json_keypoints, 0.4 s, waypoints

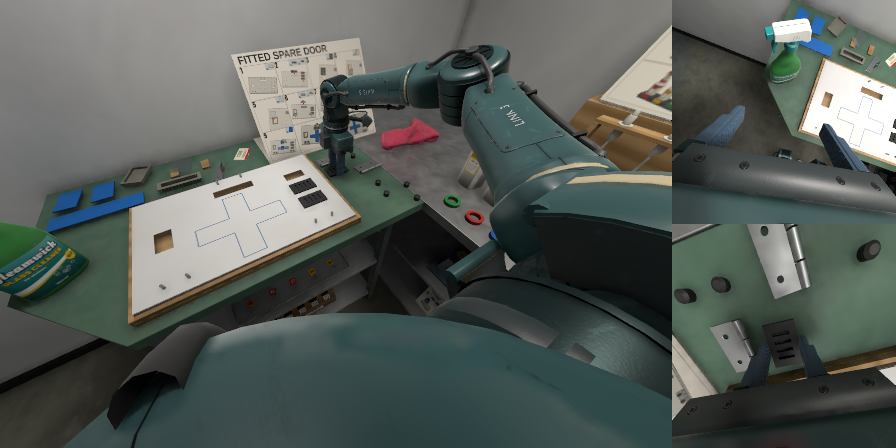R 589 -340 9, -1 0 -100, -100 7 1, 39. L 396 302 309, 46 7 -88, 14 -99 -1, 105. Base. Head -31 49. Camera 96 -40 417, 56 -34 -76, -52 -86 0
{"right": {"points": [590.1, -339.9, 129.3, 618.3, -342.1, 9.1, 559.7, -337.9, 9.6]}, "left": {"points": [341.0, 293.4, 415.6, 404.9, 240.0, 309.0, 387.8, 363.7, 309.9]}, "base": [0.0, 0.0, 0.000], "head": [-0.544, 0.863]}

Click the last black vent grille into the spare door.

{"right": {"points": [594.5, -322.1, 173.7, 616.4, -323.5, 53.5, 570.6, -321.0, 53.9]}, "base": [0.1, 0.0, 0.000]}
